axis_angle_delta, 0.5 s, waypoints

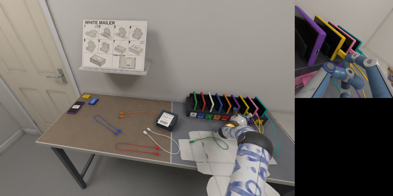R 766 -378 109, 69 -72 2, -72 -69 -2, 15, tips 0 27 99, 7 7 145, -5 8 144. Base. Camera 25 165 721, 79 13 -59, 17 -99 0

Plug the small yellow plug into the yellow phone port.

position: 0.4 0.1 -0.2; rotation: -0.03 0.13 0.99 11.8; gripper: 0.1; thumb: 0.0 0.0 0.1; index: -1.3 -0.7 -0.8; middle: 1.1 -0.6 -0.7
base: 0.0 0.0 0.0
